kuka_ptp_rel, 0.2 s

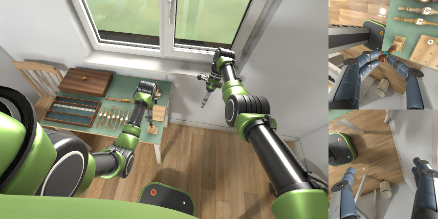R joints -13 55 26 14 -113 23, 681 -56 287, 9 1 -100, 99 -14 9, 126, tips 0 -75 146, 12 74 147, -12 74 147. L joints 2 9 88 -2 -81 -169, 493 230 188, -41 -10 -91, 88 20 -42, 17, tips 0 18 146, 12 -17 147, -12 -16 147. Torso joints 825. Camera 100 21 1034, 48 15 -86, 29 -96 0

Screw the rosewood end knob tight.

L: PTP_REL {A1 0.68, A2 -0.23, A3 0.29, A4 -1.91, A5 -0.56, A6 7.64}
L: GRIP(17.0)
